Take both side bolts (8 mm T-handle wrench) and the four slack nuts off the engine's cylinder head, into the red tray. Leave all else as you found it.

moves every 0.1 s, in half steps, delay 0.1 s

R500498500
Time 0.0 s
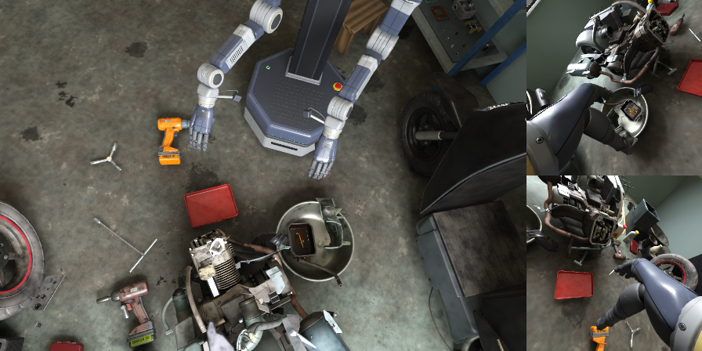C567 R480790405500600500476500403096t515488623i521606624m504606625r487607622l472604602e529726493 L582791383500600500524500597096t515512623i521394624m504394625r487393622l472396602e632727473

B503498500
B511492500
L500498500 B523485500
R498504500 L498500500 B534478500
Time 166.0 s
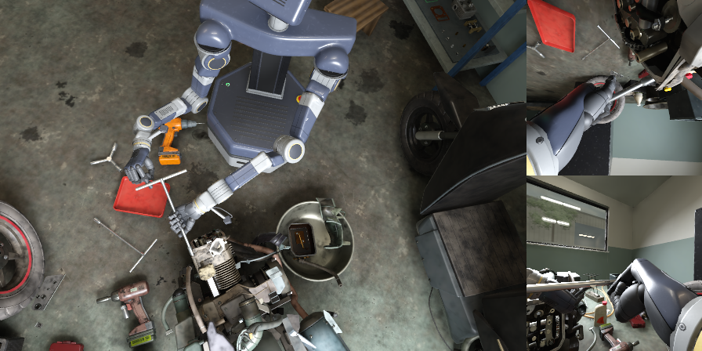C567 R434787352539543419461428443000t521544580i518545623m506543575r490540567l478539560e460821464 L452801311436489424542412478000t554400578i523454556m505455553r488458547l471458544e556781391

R582462521
R584496539i499502501
R567532550i499504502
R540560553i500497499
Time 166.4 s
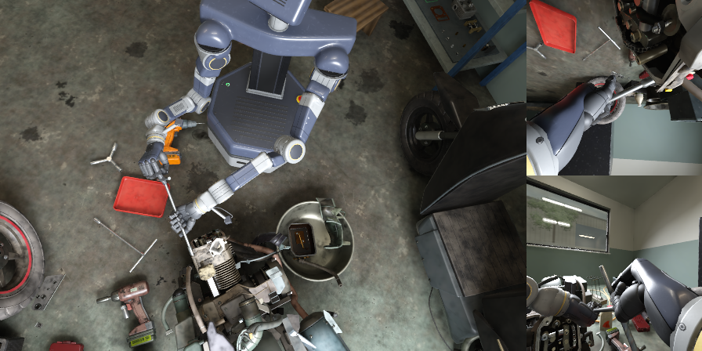C567 R449779355538543419461428443000t521544580i517551625m506543575r490540567l478539560e468823466 L453802312436489424542412477000t554400578i523454556m505455553r488458547l471458544e557782391

R503576543
R471580527
R439564505i500498499
R421538485
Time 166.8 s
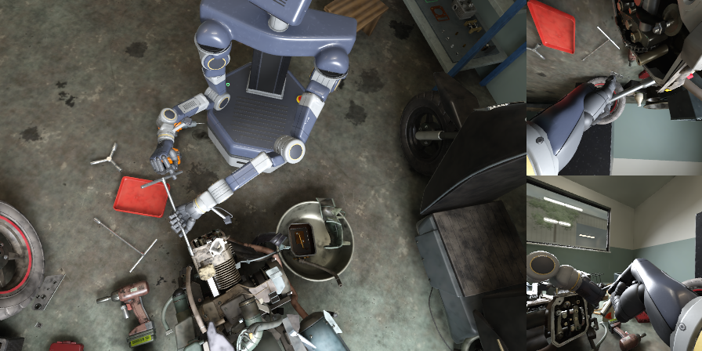C567 R451794364539543418460428443000t521544580i517547624m506543575r490540567l478539560e486825472 L452802312436488424542412478000t554400578i523454556m505455553r488458547l471458544e556782391

R417500465i500501500 L502494502
R431466452i500501500e392486474
R461436449
R493420457
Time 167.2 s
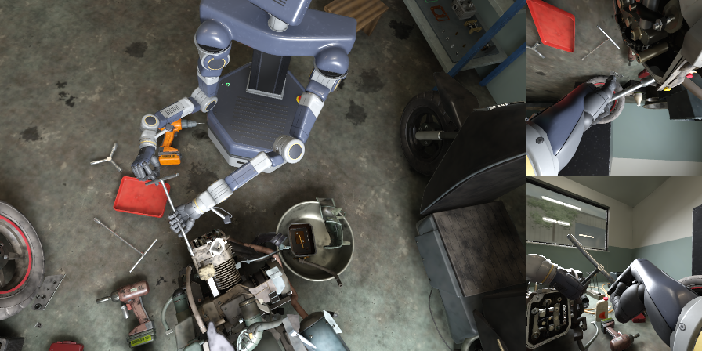C567 R435796357539543419461428443000t521544580i518544623m506543575r490540567l478539560e469824468 L452801311436488424542412478000t554400578i523454556m505455553r488458547l471458544e556781391

R533418473
R563430495i499503501
R582458519i499504501
R584492537i499504501
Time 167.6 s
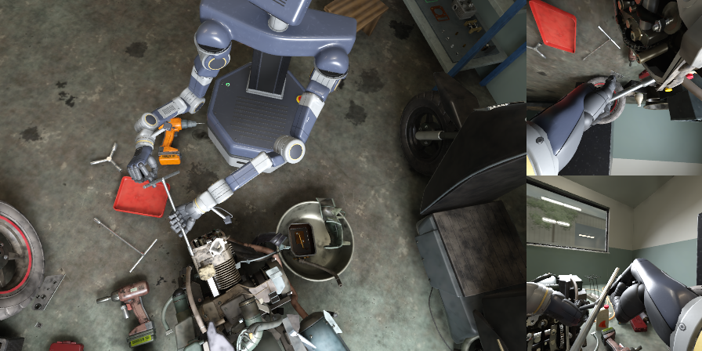C567 R440780351539544419461428443000t521544580i518545623m506543575r490540567l478539560e459821464 L452801312436489424542412477000t554400578i523454556m505455553r488458547l471458544e556781391

R569528548i499505501
R547556551
R511574545i499505501
R474580531 L500492500
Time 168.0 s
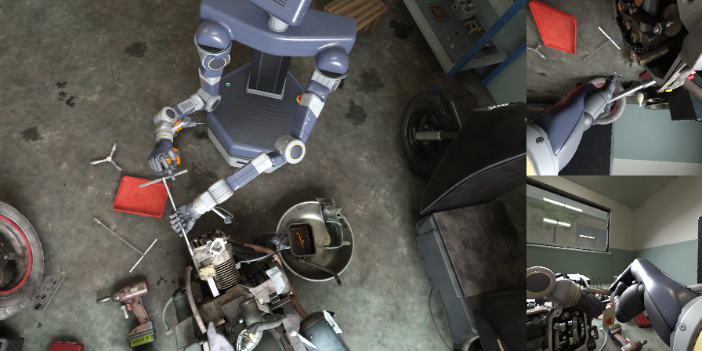C567 R454785360538543418460428443000t521544580i517549625m506543575r490540567l478539560e479825471 L452802312436489424542412478000t554400578i523454556m505455553r488458547l471458544e557782391

R441566508
R421542487i499503501
R417506467
R427472454i499503501e392486476
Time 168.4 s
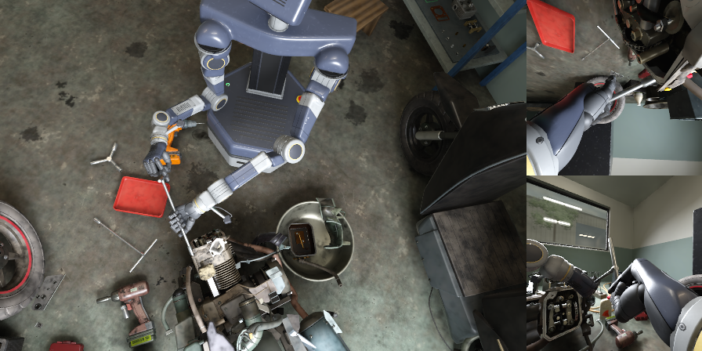C567 R443799363539543419461428443000t521544580i517549625m506543575r490540567l478539560e481825471 L452801312436488424542412478000t554400578i523454556m505455553r488458547l471458544e556782391

R457440449i500501500
R485426456
R501446474i500501500
R503478492i500499500
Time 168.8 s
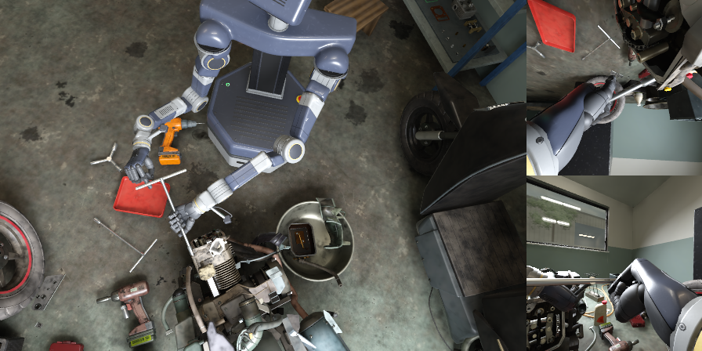C567 R433789352539543419461428443000t521544580i517549625m506543575r490540567l478539560e460821465 L452801312436489424542412478000t554400578i523454556m505455553r488458547l471458544e556781391

Ri500499500
Ri500497499
Ri500499500
hold
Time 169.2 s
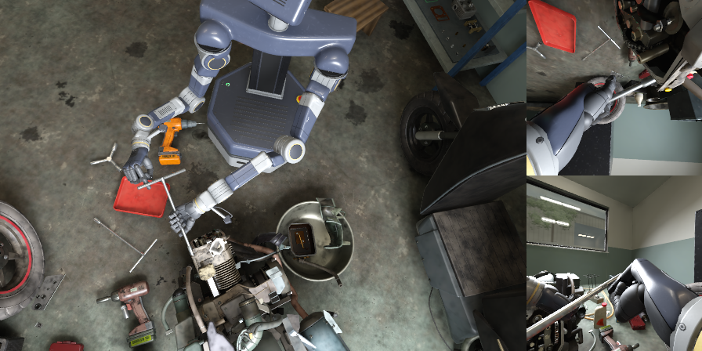C567 R433786351539543419461428443000t521544580i517548625m506543575r490540567l478539560e459821464 L452801312436489424542412478000t554400578i523454556m505455553r488458547l471458544e556781391

R516482500
R545454497
R570448506
R586468526
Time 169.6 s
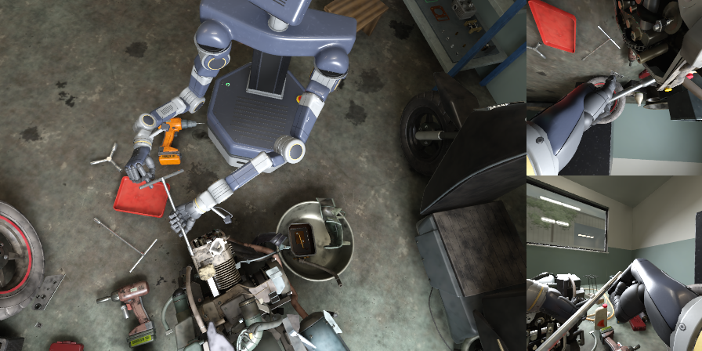C567 R437782351538543419461428443000t521544580i517547624m506543575r490540567l478539560e459821464 L453801312436489424542412478000t554400578i523454556m505455553r488458547l471458544e557781391

R580506543
R565540551
R531564550
R498578540 L498492500
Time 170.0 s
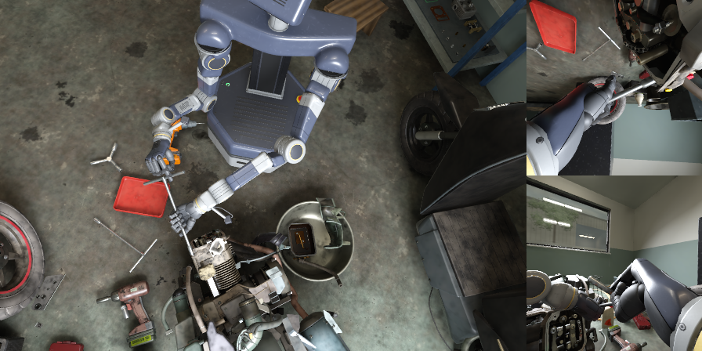C567 R453782359538543418460428443000t521544580i517549625m506543575r490540567l478539560e475825470 L453802312436489424542412478000t554400578i523454556m505455553r488458547l471458544e557782391

R461574522
R432558501
R418528479i500499500
R420494461
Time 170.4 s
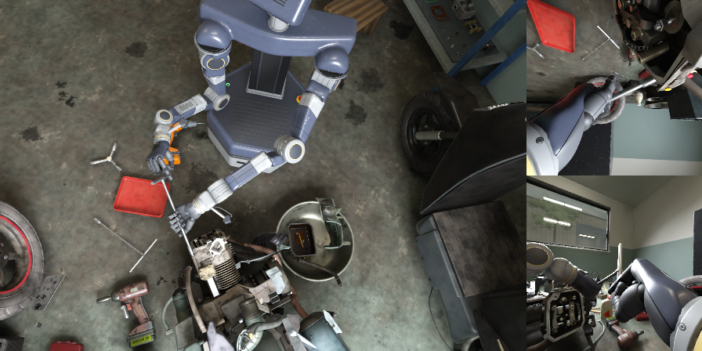C567 R446798364539543418461428443000t521544580i517547624m506543575r490540567l478539560e483825472 L452801312436488424542412478000t554400578i523454556m505455553r488458547l471458544e556781391

R439460451i500501500e394484478
R467430450e404478477 L504498504
R504418462i500501500e432480478
R541418478
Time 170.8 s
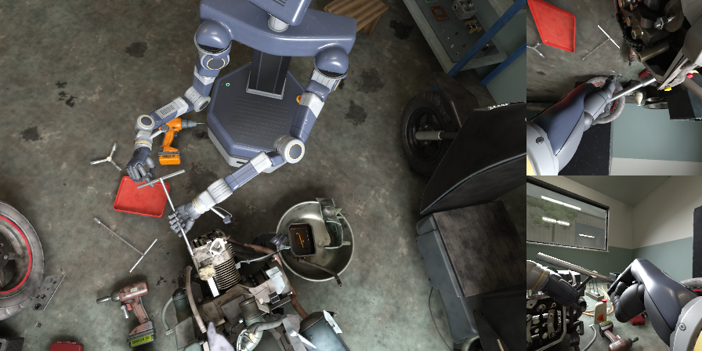C567 R433791354539543419461428443000t521544580i518545623m506543575r490540567l478539560e462822467 L452801312436489424542412478000t554400578i523454556m505455553r488458547l471458544e556781391

R568438499i499502501
R584464523i499503501
R582502541 L500498502
R567536552
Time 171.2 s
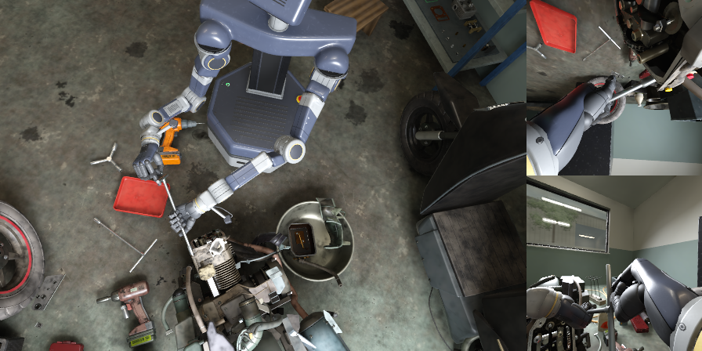C567 R445778353539543419461428443000t521544580i517548624m506543575r490540567l478539560e462822466 L452801312436489424542412477000t554400578i523454556m505455553r488458547l471458544e557782391

R535562550i500499500
R501578542i500499500
R465576524
R435562503
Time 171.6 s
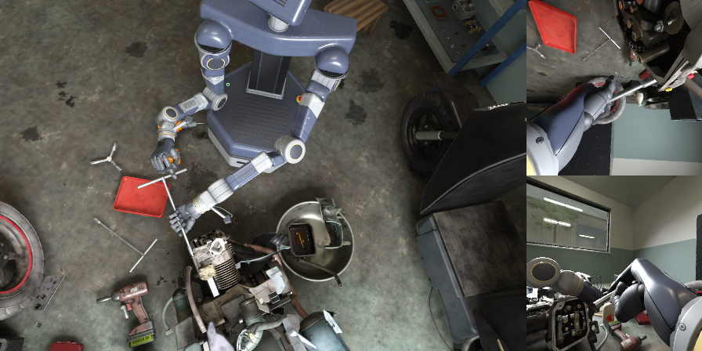C567 R453790363538543418460428443000t521544580i517550625m506543575r490540567l478539560e485825472 L452801312436489424542412478000t554400578i523454556m505455553r488458547l471458544e556782391

R420532481i500498499
R420498463
R437462453i500498499
R463434450e400478477
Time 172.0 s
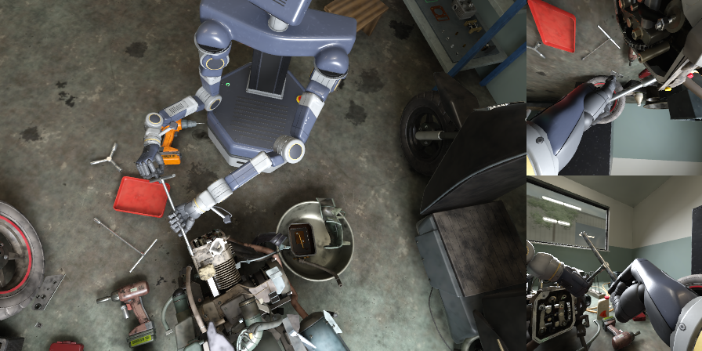C567 R437798360539543419461428443000t521544580i517547624m506543575r490540567l478539560e473824470 L452801312436489424542412478000t554400578i523454556m505455553r488458547l471458544e556781391

R501420458i500501501
R535418476i500501501
R559432494i500499500
R565458511i500501500
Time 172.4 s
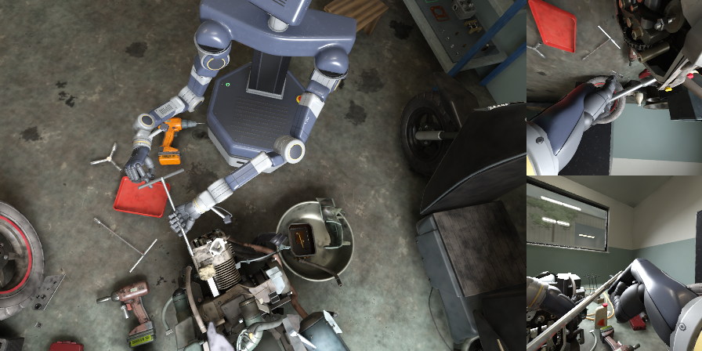C567 R436783351539544419461428443000t521544580i517547624m506543575r490540567l478539560e457820465 L452801312436489424542412478000t554400578i523454556m505455553r488458547l471458544e556781391

R558482518
R542496519i499502500
R525500513i499503500
R511500507
